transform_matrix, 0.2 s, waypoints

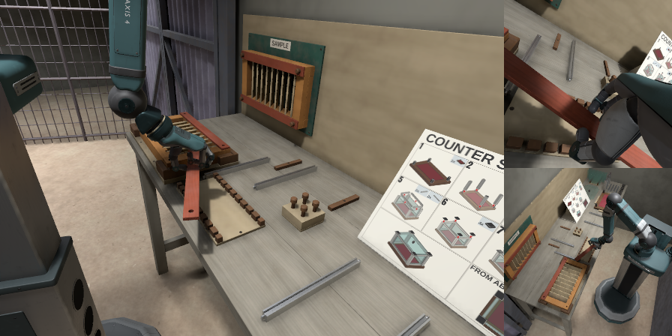R 92 -401 99, 10 -6 -99, -10 -99 5, 16, tips 17 25 107, 17 67 108, 6 44 63. Base. Camera -579 -372 482, 84 -23 -49, -25 -97 3
matrix: 0.990 -0.096 0.100 0.092 -0.090 -0.994 -0.057 -0.401 0.105 0.048 -0.993 0.099; gripper: 0.016; thumb: 0.017 0.025 0.107; index: 0.017 0.067 0.108; middle: 0.006 0.044 0.063
base: 0.000 0.000 0.000

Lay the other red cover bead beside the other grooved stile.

matrix: 0.992 -0.089 0.094 0.094 -0.083 -0.995 -0.064 -0.401 0.100 0.055 -0.993 0.098; gripper: 0.001; thumb: 0.017 0.028 0.105; index: 0.018 0.062 0.106
base: 0.099 0.010 0.200
